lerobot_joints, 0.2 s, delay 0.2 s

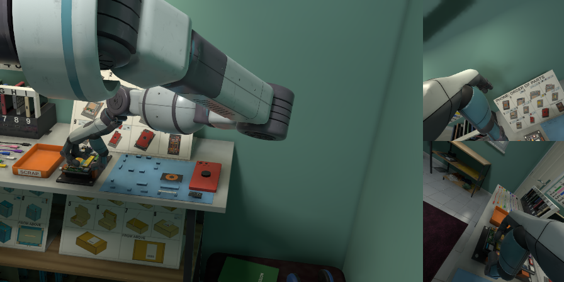R joints 62 41 -79 101 77 -46 -30, 561 -24 33, 0 1 -100, 16 99 1, 19, tips 24 30 133, 26 84 132, 8 54 93. L joints 88 23 -55 101 47 -105 58, 725 -4 508, 0 0 -100, -100 0 0, 119, tips 22 14 152, 30 -130 154, 6 -130 154. Torso joints 552. Camera -634 -375 707, 91 -1 -42, 2 -100 7
{"right_j1.pos": 61.7, "right_j2.pos": 41.5, "right_j3.pos": -79.3, "right_j4.pos": 101.0, "right_j5.pos": 76.8, "right_j6.pos": -45.8, "right_j7.pos": -29.6, "right_grip.pos": 16, "right_thumb_x.pos": 24.5, "right_thumb_y.pos": 29.9, "right_thumb_z.pos": 133.3, "right_index_x.pos": 25.9, "right_index_y.pos": 84.0, "right_index_z.pos": 132.0, "right_middle_x.pos": 8.3, "right_middle_y.pos": 54.2, "right_middle_z.pos": 92.7, "left_j1.pos": 88.4, "left_j2.pos": 22.9, "left_j3.pos": -55.3, "left_j4.pos": 101.0, "left_j5.pos": 47.2, "left_j6.pos": -104.9, "left_j7.pos": 58.0, "left_grip.pos": 100, "left_thumb_x.pos": 21.5, "left_thumb_y.pos": 13.5, "left_thumb_z.pos": 151.9, "left_index_x.pos": 29.9, "left_index_y.pos": -129.7, "left_index_z.pos": 153.6, "left_middle_x.pos": 5.8, "left_middle_y.pos": -130.2, "left_middle_z.pos": 154.5, "t1.pos": 552.1}

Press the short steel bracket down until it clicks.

{"right_j1.pos": 62.8, "right_j2.pos": 41.8, "right_j3.pos": -78.9, "right_j4.pos": 102.4, "right_j5.pos": 76.2, "right_j6.pos": -47.7, "right_j7.pos": -28.0, "right_grip.pos": 17, "right_thumb_x.pos": 24.8, "right_thumb_y.pos": 29.4, "right_thumb_z.pos": 133.3, "right_index_x.pos": 23.9, "right_index_y.pos": 89.0, "right_index_z.pos": 138.0, "right_middle_x.pos": 8.1, "right_middle_y.pos": 53.9, "right_middle_z.pos": 92.6, "left_j1.pos": 88.6, "left_j2.pos": 23.0, "left_j3.pos": -55.2, "left_j4.pos": 101.1, "left_j5.pos": 47.2, "left_j6.pos": -105.1, "left_j7.pos": 58.0, "left_grip.pos": 100, "left_thumb_x.pos": 21.5, "left_thumb_y.pos": 13.5, "left_thumb_z.pos": 151.9, "left_index_x.pos": 29.9, "left_index_y.pos": -129.7, "left_index_z.pos": 153.6, "left_middle_x.pos": 5.8, "left_middle_y.pos": -130.2, "left_middle_z.pos": 154.5, "t1.pos": 551.6}
